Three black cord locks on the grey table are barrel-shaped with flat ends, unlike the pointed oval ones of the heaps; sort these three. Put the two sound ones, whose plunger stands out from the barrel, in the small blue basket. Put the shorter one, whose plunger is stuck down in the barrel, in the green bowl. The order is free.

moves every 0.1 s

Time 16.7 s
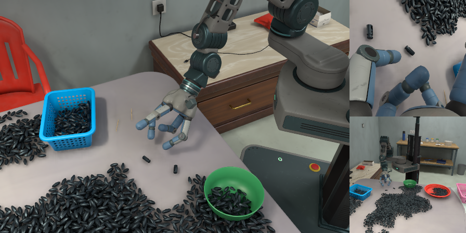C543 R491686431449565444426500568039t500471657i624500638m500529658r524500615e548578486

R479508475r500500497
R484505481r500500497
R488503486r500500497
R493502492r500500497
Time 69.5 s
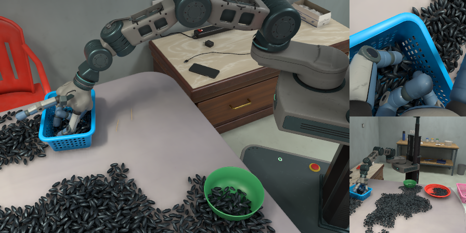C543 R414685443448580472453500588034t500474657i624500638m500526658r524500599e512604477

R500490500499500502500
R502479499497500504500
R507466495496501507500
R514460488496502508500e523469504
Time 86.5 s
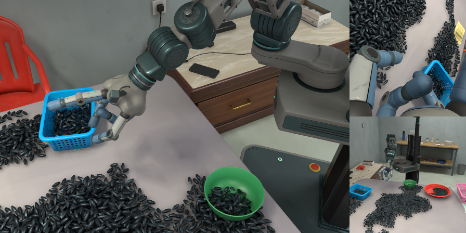C543 R455647402434572477467500594034t500474657i624500638m500526658r524500599e547570460

hold
hold
hold
hold
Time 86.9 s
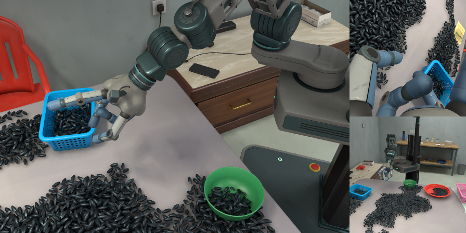C543 R455647402434572477467500594034t500474657i624500638m500526658r524500599e547570460

hold
hold
hold
hold
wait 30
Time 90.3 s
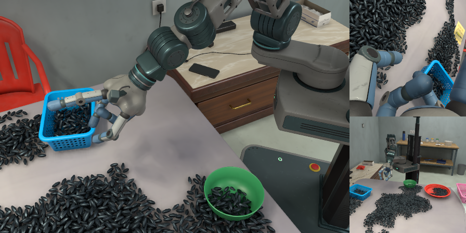C543 R455647402434572477467500594034t500474657i624500638m500526658r524500599e547570460

hold
hold
hold
hold
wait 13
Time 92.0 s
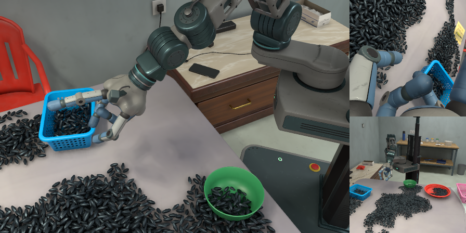C543 R455647402434572477467500594034t500474657i624500638m500526658r524500599e547570460

hold
hold
hold
hold
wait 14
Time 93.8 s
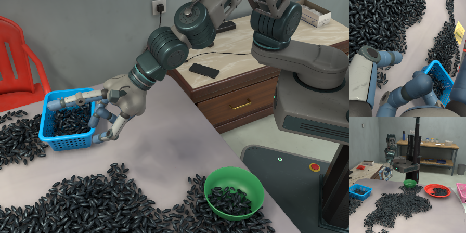C543 R455647402434572477467500594034t500474657i624500638m500526658r524500599e547570460

hold
hold
hold
hold
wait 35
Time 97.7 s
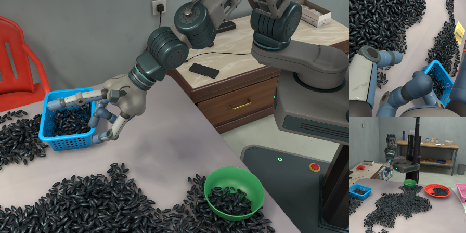C543 R455647402434572477467500594034t500474657i624500638m500526658r524500599e547570460

hold
hold
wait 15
Rr498500507
hold
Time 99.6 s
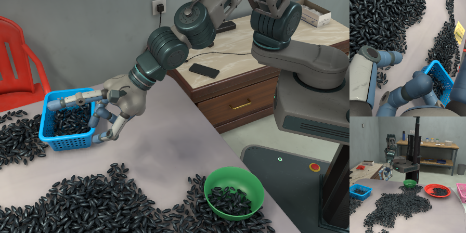C543 R455647402434572477467500594034t500474657i624500638m500526658r524500599e547570460

Rr497500507
Rr497500507
Rr497500507
Rr497500507
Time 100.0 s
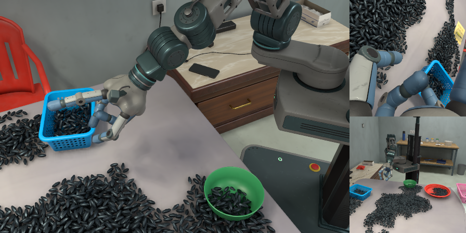C543 R455647402434572477467500594034t500474657i624500638m500526658r520500609e547570460

Rr496500507
Rr496500507
Rr496500507
Rr496500507
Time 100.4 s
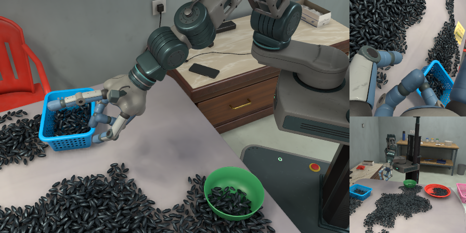C543 R455647402434572477467500594034t500474657i624500638m500526658r516500617e547570460

Rr496500507
Rr495500507
Rr495500507
Rr495500507
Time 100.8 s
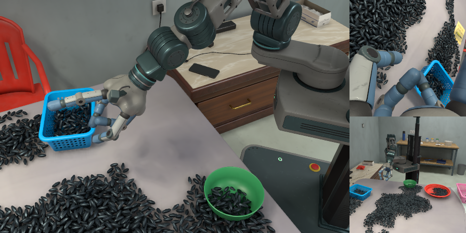C543 R455647402434572477467500594034t500474657i624500638m500526658r511500625e547570460

Rr495500506
R500501494r494500506
R501502485500500501500r494500506
R501505472500500502500r494500506
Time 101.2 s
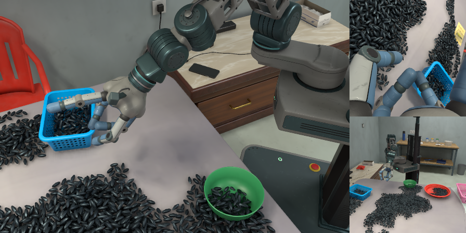C543 R455647399434571477467500594034t500474657i624500638m500526658r505500632e546571458

R501507460499500502500r494500506e496515472
R500508452499500503500r494500506
R501509448499500504500r494500506
R502509446499500504500r493500505
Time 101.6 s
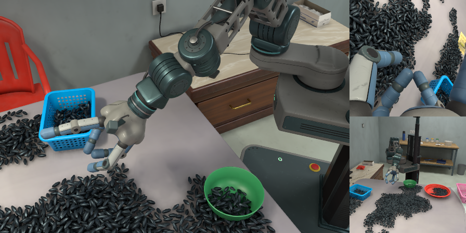C543 R455650381431569476467500594034t500474657i624500638m500526658r498500639e544578444

R501509447499500504500r493500505
R501511451498500504500r493500505
R501514456r493500505
R501518467499500502500r493500505
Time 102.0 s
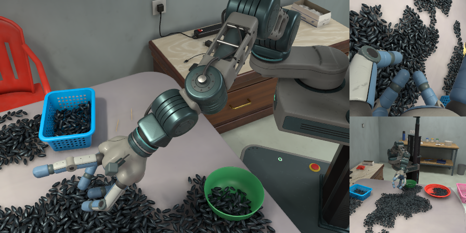C543 R455655360429566475467500594034t500474657i624500638m500526658r490500645e543587427

R500522479499500502500r492500504
R500521491r492500504
R500517497r492500504
R500511500r492500504
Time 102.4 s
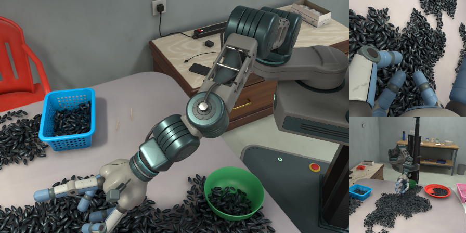C543 R455664354428564475467500594034t500474657i624500638m500526658r481500650e542593421

Rr492500504
Rr492500503
Rr492500503
Rr492500503
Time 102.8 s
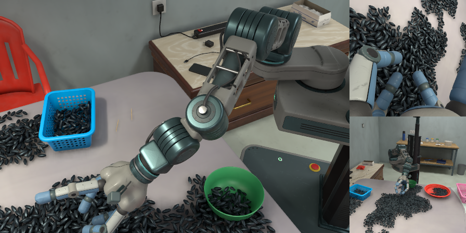C543 R455665354428564475467500594034t500474657i624500638m500526658r472500654e542594421

Rr491500503
Rr491500503
Rr492500502
Rr491500502
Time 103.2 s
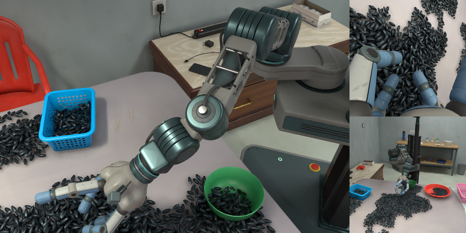C543 R455665354428564475467500594034t500474657i624500638m500526658r462500658e542594421

Rr491500502
Rr491500502
Rr491500501
Rr491500501
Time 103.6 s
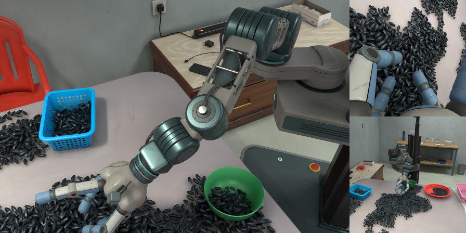C543 R455665354428564475467500594034t500474657i624500638m500526658r452500660e542594421

Rr491500501
Rr491500501
Rr491500500
Rr491500500
